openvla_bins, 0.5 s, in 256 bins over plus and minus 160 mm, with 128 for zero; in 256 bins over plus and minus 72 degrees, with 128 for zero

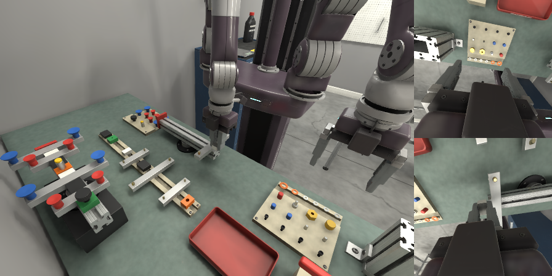R 34 18 610, -3 80 61, -76 -41 50, 19. L 279 67 389, -2 80 61, -75 -41 52, 94. Base. Camera 501, 3 -79 -61

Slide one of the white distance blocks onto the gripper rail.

134 139 149 128 129 129 1 128 128 128 128 128 128 255 128 128 128
